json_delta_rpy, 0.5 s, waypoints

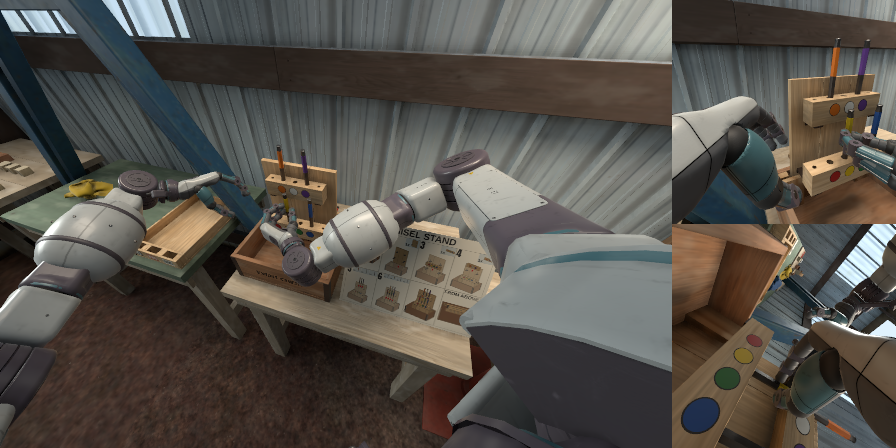R 693 -204 244, 76 -64 1, 64 76 -1, 11, tips 22 41 153, 30 72 155, 6 72 155. L 810 -77 259, -30 -56 -77, -53 77 -36, 69, tips 21 -13 153, 30 -102 154, 6 -103 154. Base. Head -32 44. Camera 122 -43 735, 61 -38 -69, -53 -85 0

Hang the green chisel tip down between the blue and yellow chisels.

{"right": {"position": {"x": -0.2, "y": -0.1, "z": 0.0}, "grip": 0.21, "thumb": {"thumb_x": -0.1, "thumb_y": -4.9, "thumb_z": 0.0}, "index": {"index_x": 0.0, "index_y": 8.4, "index_z": 0.1}, "middle": {"middle_x": 0.0, "middle_y": 7.3, "middle_z": 0.1}}, "left": {"position": {"x": -0.1, "y": -0.1, "z": -0.3}, "thumb": {"thumb_x": -0.1, "thumb_y": 0.3, "thumb_z": 0.0}, "index": {"index_x": 0.0, "index_y": -0.1, "index_z": 0.0}, "middle": {"middle_x": 0.1, "middle_y": -0.6, "middle_z": 0.0}}}
